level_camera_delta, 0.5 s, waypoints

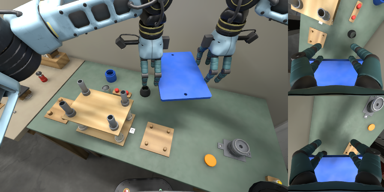R 216 305 336, 1 100 0, 7 0 -100, 70, tips 19 -43 131, 19 43 131, -19 43 131, -19 -43 131. L 17 305 322, 0 100 0, -7 0 100, 70, tips 19 43 131, 19 -43 131, -19 -43 131, -19 43 131. Base. Camera 555, 0 80 59, 100 0 0

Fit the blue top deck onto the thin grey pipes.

R500499499500499502501t500500501i500500500m500501500r500500500 L503499499501500500500t500500500i500499500m500499500r500501500 B497535563
